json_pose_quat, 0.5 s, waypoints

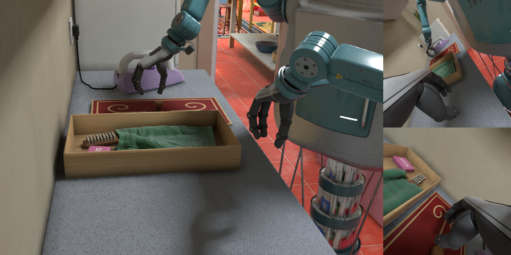R 246 -542 949, 1 -1 -100, 81 -59 1, 40, tips 15 19 125, 21 74 125, 4 74 125. L 384 0 1022, 0 0 -100, 26 97 0, 37, tips 16 -21 124, 21 -72 125, 4 -72 125. Base. Camera 1105 478 1404, -66 -64 -40, -71 70 4
{"right": {"position": [0.246, -0.542, 0.949], "rotation": [0.003, 0.891, 0.454, 0.001], "gripper": 0.040, "thumb": [0.015, 0.019, 0.125], "index": [0.021, 0.074, 0.125], "middle": [0.004, 0.074, 0.125]}, "left": {"position": [0.384, 0.000, 1.022], "rotation": [0.002, -0.131, -0.991, 0.002], "gripper": 0.037, "thumb": [0.016, -0.021, 0.124], "index": [0.021, -0.072, 0.125], "middle": [0.004, -0.072, 0.125]}, "base": [0.000, 0.000, 0.000]}

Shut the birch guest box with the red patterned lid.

{"right": {"position": [0.201, -0.556, 0.939], "rotation": [0.002, 0.888, 0.460, 0.000], "gripper": 0.041, "index": [0.021, 0.075, 0.125], "middle": [0.004, 0.075, 0.126]}, "left": {"rotation": [0.002, -0.131, -0.991, 0.001], "middle": [0.004, -0.073, 0.125]}}
